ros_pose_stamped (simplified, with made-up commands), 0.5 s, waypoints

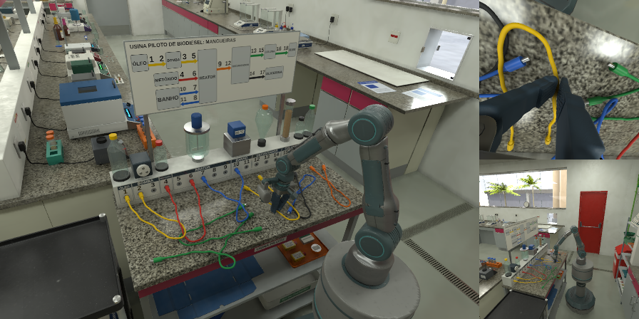R 396 214 38, 4 11 -99, -12 99 10, 5. Base. Camera -489 735 962, 78 -30 -55, -34 -94 4
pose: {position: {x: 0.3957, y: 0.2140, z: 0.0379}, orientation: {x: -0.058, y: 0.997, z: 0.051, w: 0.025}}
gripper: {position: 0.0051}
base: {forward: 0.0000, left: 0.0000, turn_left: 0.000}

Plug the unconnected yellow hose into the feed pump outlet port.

pose: {position: {x: 0.3957, y: 0.2142, z: 0.0384}, orientation: {x: -0.058, y: 0.997, z: 0.051, w: 0.029}}
gripper: {position: 0.0452}
base: {forward: 0.0000, left: -0.0001, turn_left: 0.000}
